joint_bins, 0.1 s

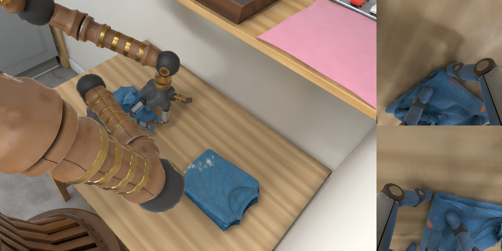R joints 30 34 -112 96 21 -79 32, 435 91 825, 17 6 -98, 61 78 15, 44, tips 0 -32 179, 146 0 158, 0 32 179, -145 0 159. L joints 23 44 -92 71 44 -85 137, 608 68 826, -8 17 -98, -16 -98 -16, 43, tips 0 32 179, 146 0 158, 0 -31 179, -145 0 158. Torso joints 589. Base. Camera 118 -548 1756, 47 41 -78, 73 -68 8

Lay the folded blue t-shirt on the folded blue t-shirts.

128 128 128 127 128 128 128 58 128 128 128 128 128 128 128 128 128 128 128 128 128 128 128 128 128 128 128 57 128 128 128 128 128 128 128 128 128 128 128 128 128 128 128 128
